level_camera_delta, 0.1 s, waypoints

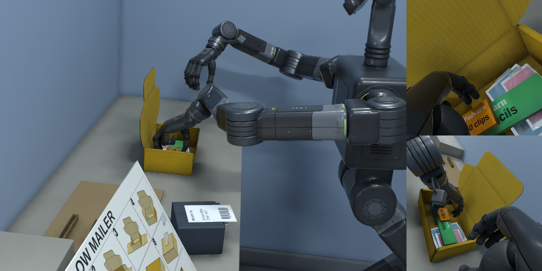R 36 479 1665, 0 97 -24, -71 -17 -68, 39, tips 15 20 125, 21 74 125, 4 74 125, -12 75 121, -28 77 109. L -49 640 1470, -5 100 0, 100 5 -7, 58, tips 15 -10 125, 24 -83 126, 6 -83 126, -10 -40 65, -22 -39 59. Base. Camera 1502, 3 37 93, 100 -8 0

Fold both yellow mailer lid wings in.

R499499500500500500501t500499500i500501500m500500500r500501500l500501500 L508419494500500500501t500500500i500500500m500500500r500500500l501500499 B500500500
